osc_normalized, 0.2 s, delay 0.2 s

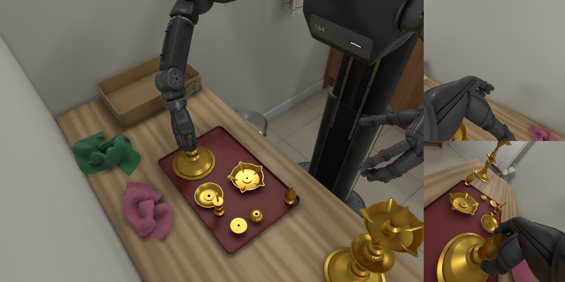R 528 -177 960, -1 -2 -100, 30 95 -2, 46, tips 12 10 104, 18 68 106, 3 68 105, -10 69 102, -23 70 92. L 445 294 1299, 48 -66 -58, -79 -61 4, 81, tips 13 10 103, 18 -89 104, 3 -89 105, -11 -90 102, -24 -88 86. Base. Camera 816 431 1696, -34 -57 -75, -80 59 -8

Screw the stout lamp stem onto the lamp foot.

[0.001, -0.002, 0.000, 0.006, 0.004, 0.402, -0.14, 0.000, 0.000, 0.000, 0.000, 0.000, 0.000, 0.000, 0.000, 0.000, 0.000, 0.000, 0.000, 0.000, 0.000, 0.000, 0.002, 0.001, -0.001, 0.000, 0.000, 0.000, -1.00, 0.000, 0.000, 0.000, 0.000, 0.000, 0.000, 0.000, 0.000, 0.000, 0.000, 0.000, 0.000, 0.000, 0.000, 0.000, 0.000, 0.000, 0.000]
